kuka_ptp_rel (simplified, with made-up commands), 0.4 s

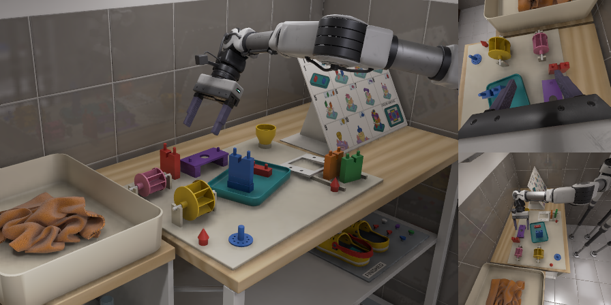R joints -48 103 107 78 107 95 -118, 833 255 148, 0 62 -78, 100 0 0, 78. Torso joints 640. Base. Camera 28 1183 590, 57 -73 -38, -78 -62 2

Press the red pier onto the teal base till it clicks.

PTP_REL {A1 6.94, A2 -4.11, A3 2.45, A4 -15.27, A5 3.31, A6 -6.34, A7 9.75}
